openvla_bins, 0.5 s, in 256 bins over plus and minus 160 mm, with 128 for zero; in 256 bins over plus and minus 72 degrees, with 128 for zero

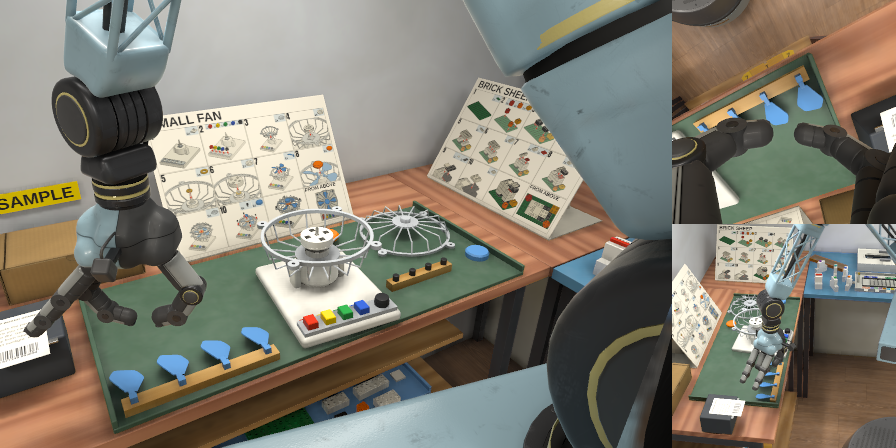R -248 126 678, -3 88 47, -100 -2 -3, 19, tips 0 -23 158, 30 124 158, 0 20 160, -30 121 160. Camera 566, 1 -89 -46

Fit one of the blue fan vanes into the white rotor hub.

111 180 133 129 90 108 32 128 128 128 128 128 128 128 128 128 128 128 128
